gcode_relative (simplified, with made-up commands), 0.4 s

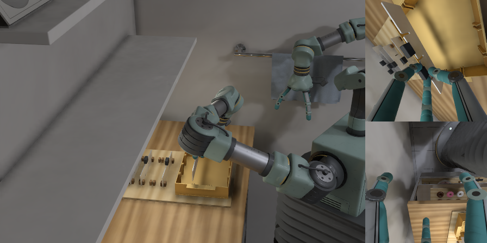R 370 -259 1021, 0 0 -100, 0 100 0, 142, tips 0 -82 147, 71 41 147, -71 41 147. L 486 210 994, 37 22 -90, -76 -49 -43, 20, tips 0 13 146, 19 -8 153, -18 -7 152. Base. Camera -451 1290 1911, 60 -64 -48, -74 -67 -3

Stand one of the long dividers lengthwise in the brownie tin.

T2 G91 G1 X-0.3 Y-1.0 Z-7.6 A-1.7 B0.0 C-0.5 S4.8
